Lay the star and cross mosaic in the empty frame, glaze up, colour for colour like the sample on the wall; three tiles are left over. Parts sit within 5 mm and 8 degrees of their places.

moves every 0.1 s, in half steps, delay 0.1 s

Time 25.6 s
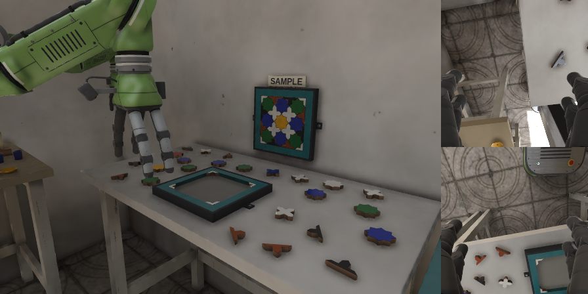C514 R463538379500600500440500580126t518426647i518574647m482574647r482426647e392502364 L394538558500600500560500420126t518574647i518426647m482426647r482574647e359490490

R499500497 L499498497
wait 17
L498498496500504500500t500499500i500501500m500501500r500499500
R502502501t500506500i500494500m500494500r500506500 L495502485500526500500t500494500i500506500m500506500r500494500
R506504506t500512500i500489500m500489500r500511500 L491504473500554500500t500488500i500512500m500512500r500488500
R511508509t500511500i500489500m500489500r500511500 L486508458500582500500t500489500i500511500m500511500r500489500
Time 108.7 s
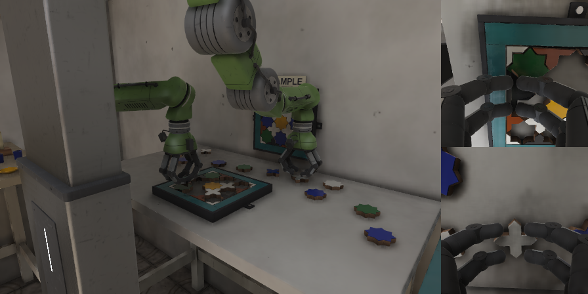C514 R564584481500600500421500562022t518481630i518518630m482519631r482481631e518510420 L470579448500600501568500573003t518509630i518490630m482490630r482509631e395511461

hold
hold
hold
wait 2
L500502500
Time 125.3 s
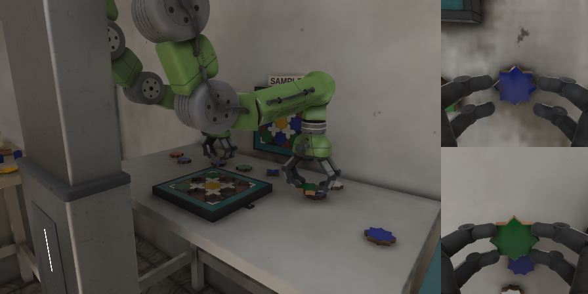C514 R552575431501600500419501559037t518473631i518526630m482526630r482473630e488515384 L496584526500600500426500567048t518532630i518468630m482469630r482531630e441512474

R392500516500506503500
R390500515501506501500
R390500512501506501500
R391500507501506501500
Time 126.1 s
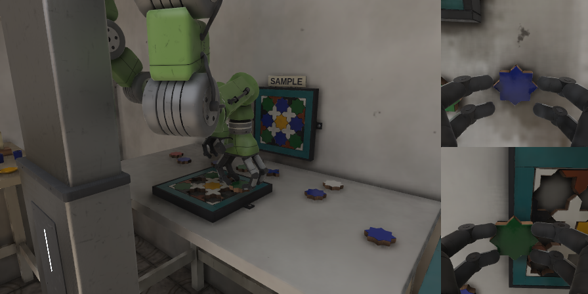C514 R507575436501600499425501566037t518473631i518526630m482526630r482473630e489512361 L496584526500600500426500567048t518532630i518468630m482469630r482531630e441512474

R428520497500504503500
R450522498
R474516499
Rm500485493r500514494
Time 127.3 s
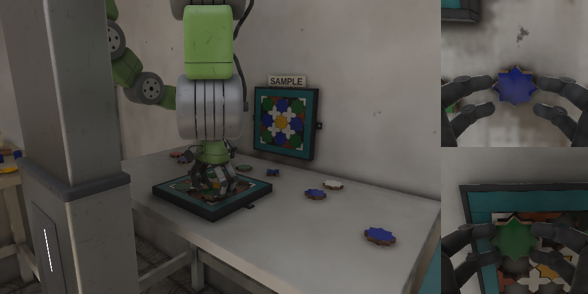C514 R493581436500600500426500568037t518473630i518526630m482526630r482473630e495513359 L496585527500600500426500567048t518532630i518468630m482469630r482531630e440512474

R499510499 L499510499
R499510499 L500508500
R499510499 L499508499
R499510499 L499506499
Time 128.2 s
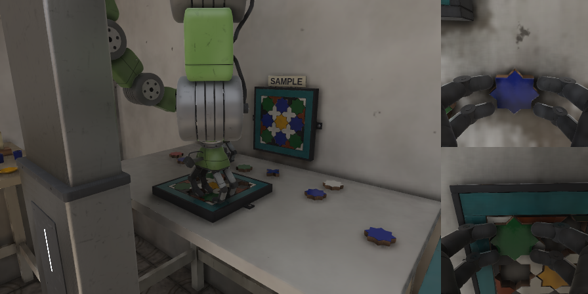C514 R493584436500600500426500568037t518473630i518526630m482526630r482473630e495513359 L496588527500600500426500567047t518532630i518469630m482469630r482531630e441512474

Rt500499500i500501500m500501500r500499500 L499500499
Rt500498500 Lt500494500i500505500m500505500r500495500
R503490500t500497500i500503500m500503500r500497500 Lt500498500i500503499m500503499r500497499
R510478501t500496500i500505500m500505500r500495500 Lt500497499i500505498m500505498r500495498
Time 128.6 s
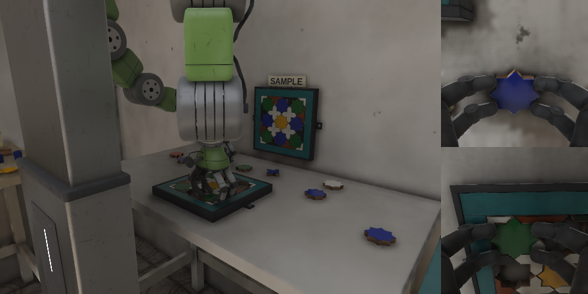C514 R493584436500600500426500567039t518472630i518527630m482527631r482473630e495513359 L496588527500600500426500567039t518527631i518472631m482473631r482527631e441512474

R533466505500498500500i500504500r500496500 L499498499
R559460510500494500500 L499496499
R580468515500488500500 L499494499
R594480517500484497500 L499492499m500505499r500495499
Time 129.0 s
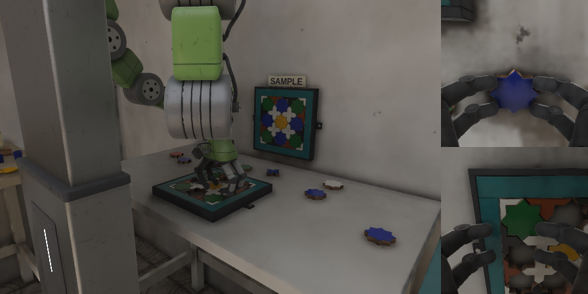C514 R502577437499600500424499565047t518469630i518531630m482531631r482469631e489513362 L496588526500600500426500567038t518527630i518473630m482473630r482526630e440512474

R603490520500484497500 L499490499t500497498i500505498m500506498r500494498
R604498518499484499500 L499486499t500496498i500506498
R604500518499484499500 L498480496i500507498m500508497r500493497
R604498518500484497500 L497472489t500495498i500508497r500492497e494502492
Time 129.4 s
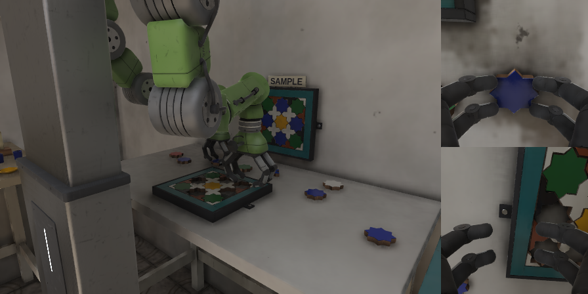C514 R523575442499600500417499556047t518469630i518531630m482531631r482469631e486515376 L496586526500600500426500567038t518527630i518473630m482473630r482526630e440512474

R604498518500484497500 L491458465i500509497m500509496r500491496e480506477
R604498518500484497500 L482450436t500494498m500510496r500490496e465508458
R602500518500484497500 L475460411i500511496m500511496r500489496e452506446
R600506517500486497500 L470478395499502501500t500493497m500512495r500488495e443504444
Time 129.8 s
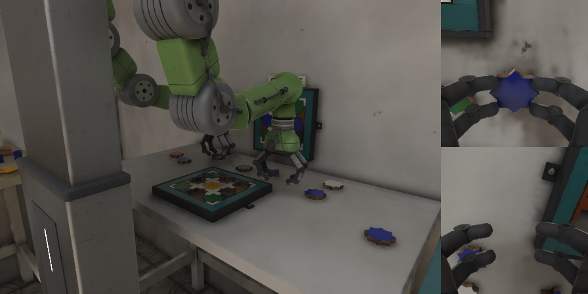C514 R545575446499600500411499546047t518469630i518531630m482531631r482469631e495515390 L494577517501600501426500567038t518527630i518473630m482474630r482526630e432513465

R593516516500486497500 L470492390t500492497i500512495m500513495r500487495e439502445
R580528515501486499500 L468498388e435498453
R556536513501488499500 L468502388t500491496i500514494m500514494r500485494e431494460
R532536507500492497500 L469502391i500515494m500515493r500485493
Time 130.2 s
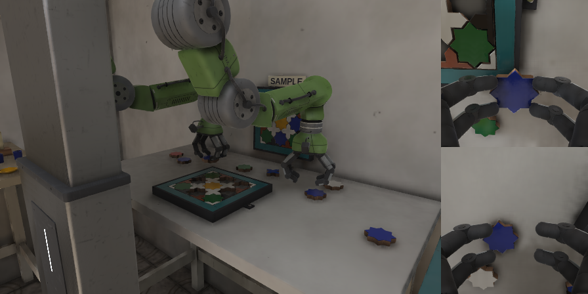C514 R565581449499600500407499536047t518469630i518531630m482531631r482469631e506515400 L487575492500600501427499568037t518527630i518474630m482474630r482526630e418513455

R511522502 L470506395t500490495i500516493m500516493r500484492
L472512405
L478520426
L484524448
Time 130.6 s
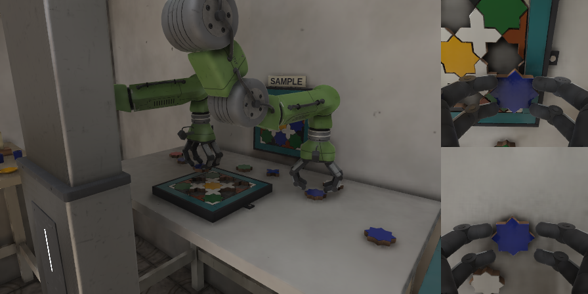C514 R567584450500600500406500534047t518469630i518531630m482531631r482469631e508515400 L481578472500600501427499568037t518527630i518474630m482474630r482526630e407511452

L491516474
R500500500 L497506492
hold
Lt500490496i500515494m500515493r500484493
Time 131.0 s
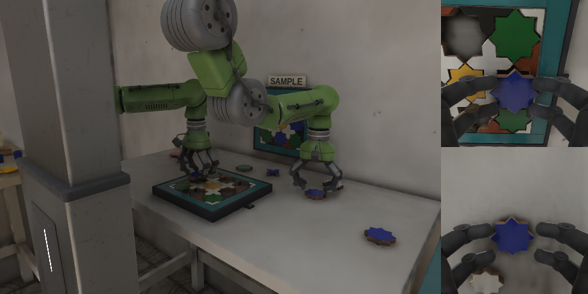C514 R567584450500600500406500534047t518469630i518531630m482531631r482469631e508515400 L480580469500600500427500568037t518527630i518474630m482474630r482526630e405511453

L499500499500502500500
R500502500 L497502497
R503506503 L500504497r500485493
R506508505 L500506497
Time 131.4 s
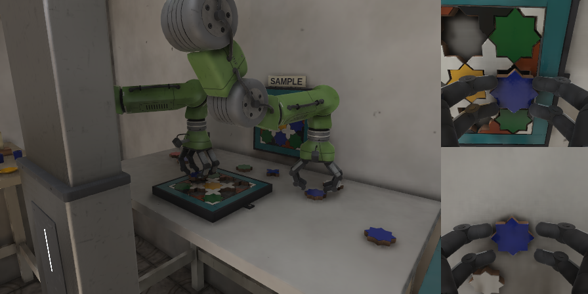C514 R567584450500600500406500534047t518469630i518531630m482531631r482469631e508515401 L480580469500600500427500569037t518527630i518473630m482474630r482526630e405511453

R504508504 L500506497m500515494
R503508503 L499506499
R500508500 L499508499
R499508499 L499510499
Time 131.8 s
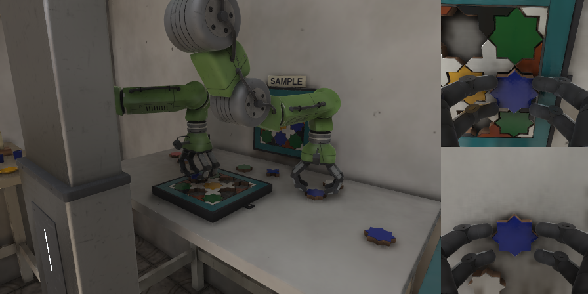C514 R568586451500600500406500534047t518469630i518531630m482531631r482469631e509515402 L480582469500600500427500569037t518527630i518473630m482474630r482526630e406512453

R497508497 L499510499
R499506499 L499510499
hold
L499502499
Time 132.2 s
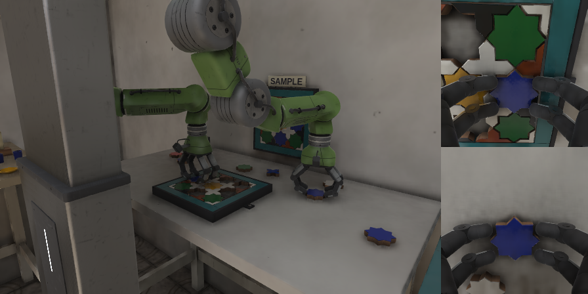C514 R568588451500600500406500534047t518469630i518531630m482531631r482469631e509515402 L481584469500600500427500569037t518527630i518473630m482474630r482526630e406512453

hold
L497500500
hold
R499500499i500499500m500498500r500502500 Lt500492496i500512495m500513495r500487494
Rt500504500i500495500m500495500r500505500 Lt500497498i500505498m500505498r500495498
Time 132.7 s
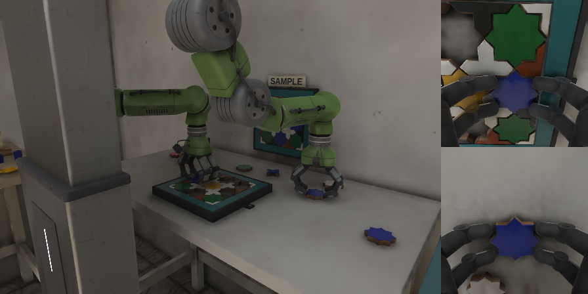C514 R568588451500600500406500534047t518468630i518531630m482531631r482469631e509515402 L480584469500600500427500569037t518527630i518473630m482474630r482526630e406512453

R499500499 Lt500501500i500499500m500499500r500501500
R499500499t500504500i500495500m500495500r500505500
Ri500498499m500498499r500502499 Lt500502500i500498500m500498500r500502500
Rt500503499i500495498m500495498r500505498 L499490501t500504500i500496500m500496500r500505500
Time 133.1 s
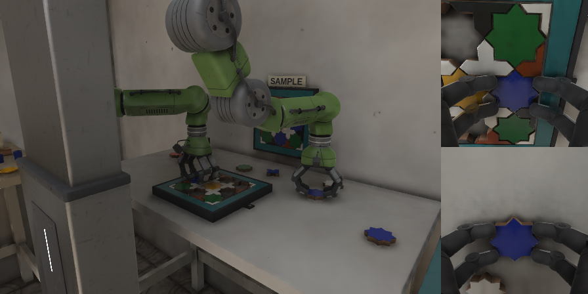C514 R568588451501600500406500534039t518472631i518527630m482527630r482473630e509515402 L480584469500600500427500569040t518528630i518472630m482472630r482528630e406512453

L496480507i500496500m500496500
R499498499i500496499 L489466530500502500500
R499496499 L481458558500504500500
R499494499t500503499i500496499m500495499r500505499 L472466582500504500500
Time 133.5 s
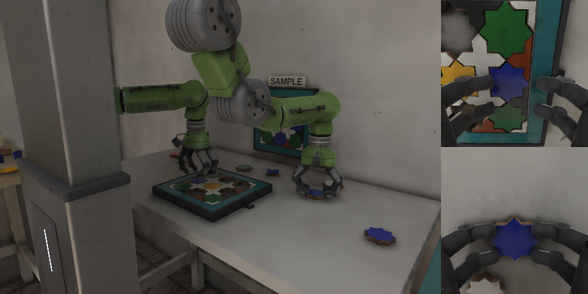C514 R568588451500600500406500534038t518473630i518527630m482526630r482473630e509515402 L478578476500600500428500570046t518531630i518469630m482469630r482531630e406511451

R497492500t500504498i500495498m500494498r500506498 L467480597500506500500
R497490500i500494498 L465492605501508501500
R499486499t500505498i500493497m500492497r500507497 L463498607503508500500
R499482499i500492497r500508497 L462500608503508500500
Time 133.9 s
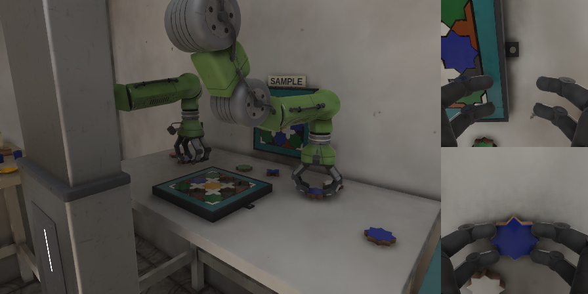C514 R568586451500600500406500534037t518473630i518527630m482526630r482474630e509515402 L472576497501600499432501573047t518531630i518469630m482469630r482531630e412512448

R493476499t500506498i500491497m500491497r500509497 L464498610501506501500
R472464499500504500500t500507497i500490496m500490496r500510496 L465500608501506501500
R447452496499508501500i500489496m500489496r500511496 L463502607503508500500
R425456494500512500500m500488495r500512495 L464514600504508501500
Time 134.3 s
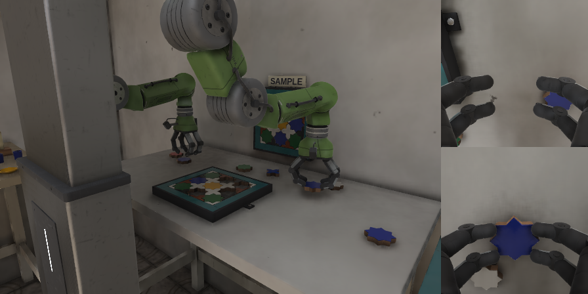C514 R561578451500600500407500538037t518473630i518527630m482526630r482474630e505515399 L463576523501600499436501577047t518531630i518469630m482469630r482532630e421514456

R406472494500516500500t500508496i500488495m500487495r500513495 L468524590503506503500
R396488493500518503500t500509496i500487494m500486494 L478534566501506501500
R393496493500518503500i500486494r500514494 L488538540
R395498492500518500500t500510496i500485494m500485494r500515494 L495528517503502500500
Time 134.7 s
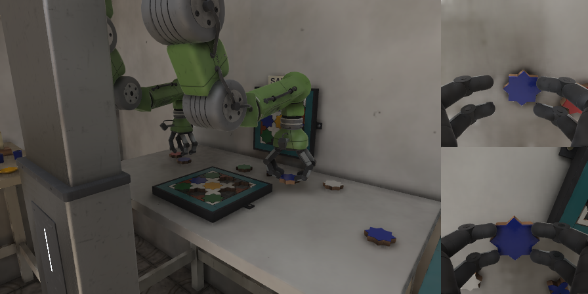C514 R539575450501600500413501549037t518473630i518527630m482526630r482474630e494515389 L459584535500600499439501579047t518531630i518469630m482469630r482532630e426515466

R395500492500520500500t500511495i500484493m500484493r500516493
R396502493500520503500
R395502492500518503500
R399506493500516503500
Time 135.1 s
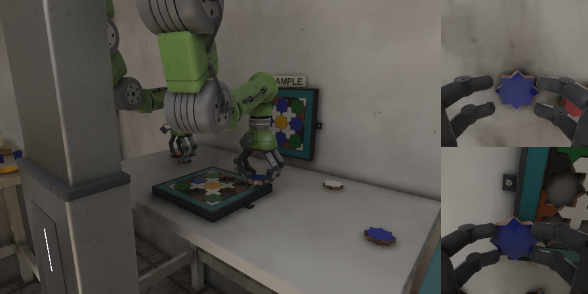C514 R520575448501600500420501560037t518473630i518527630m482527630r482474630e489515378 L459584535500600500439500579047t518531630i518469630m482469630r482532630e426515466

R409512494501516501500
R429518495501514501500
R450522496500510503500
R471518496500506503500
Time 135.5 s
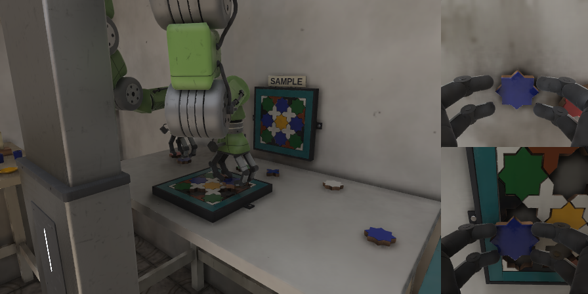C514 R505579448501600500426501567037t518473630i518527630m482526630r482474630e491515372 L459584535500600500439500579047t518531630i518469630m482469630r482532630e426515466

R489508498
hold
hold
L499500499
R499500499 L500502503
